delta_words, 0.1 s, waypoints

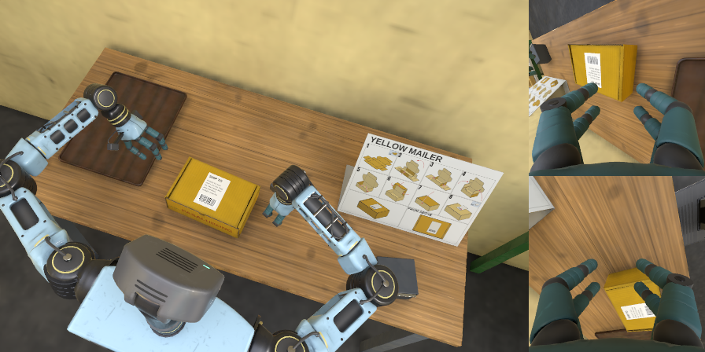R 167 1093 484, 5 99 13, -67 13 -73, 50, tips 19 -33 131, 19 33 131, -19 33 131, -19 -33 131. L -217 1083 649, 53 82 -22, -76 58 30, 50, tips 19 33 131, 19 -33 131, -19 -33 131, -19 33 131. Base. Camera 2085, 9 88 47, 99 -10 0

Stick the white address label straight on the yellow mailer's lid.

R right 1 near 1 tipaway 0t500500500i500500500m500500500r500500500 L right 2 near 1 close 1t500499500i500501500m500500500r500500500 B500500500
